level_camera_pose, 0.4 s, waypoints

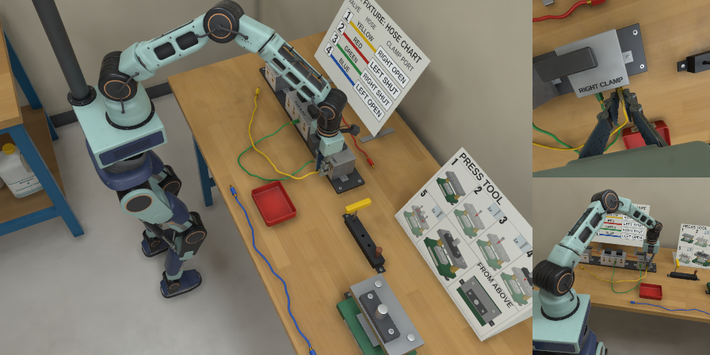R 182 1251 929, 0 100 -1, 40 0 -92, 13. Camera 1319, 1 81 58, 100 -1 0
R545813482500600499540500408013

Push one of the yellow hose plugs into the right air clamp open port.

R549813484500600500540500408000
